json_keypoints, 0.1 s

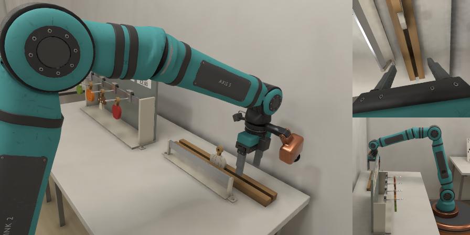R 689 -318 841, 1 0 -100, 95 -32 0, 82. Camera -36 -448 1271, 81 45 -38, 50 -86 7
{"arm": {"points": [688.6, -318.6, 961.4, 641.2, -301.7, 841.2, 737.5, -334.7, 841.6]}}

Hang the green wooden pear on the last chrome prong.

{"arm": {"points": [692.9, -319.3, 950.2, 644.8, -303.1, 830.1, 741.0, -336.2, 830.2]}}
